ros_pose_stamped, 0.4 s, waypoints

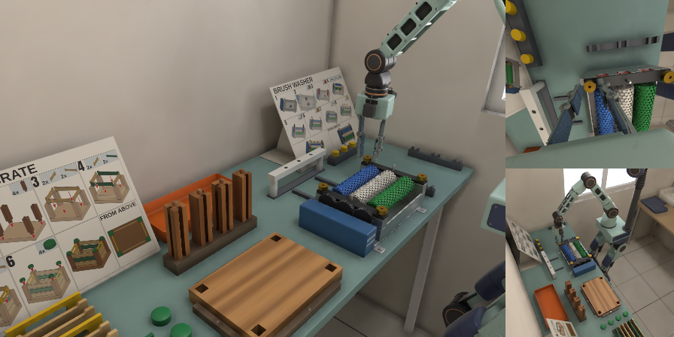R 486 -63 117, 0 -1 -100, -99 -14 0, 36. Base. Camera -48 1045 654, 60 -66 -45, -74 -68 0
pose: {position: {x: 0.4861, y: -0.0634, z: 0.1173}, orientation: {x: 0.754, y: -0.657, z: 0.001, w: 0.004}}
gripper: {position: 0.0361}
base: {forward: 0.0000, left: 0.0000, turn_left: 0.000}

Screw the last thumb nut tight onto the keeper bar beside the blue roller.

pose: {position: {x: 0.4858, y: -0.0634, z: 0.1159}, orientation: {x: 0.926, y: -0.378, z: 0.002, w: 0.003}}
gripper: {position: 0.0142}
base: {forward: 0.0000, left: -0.0001, turn_left: 0.000}
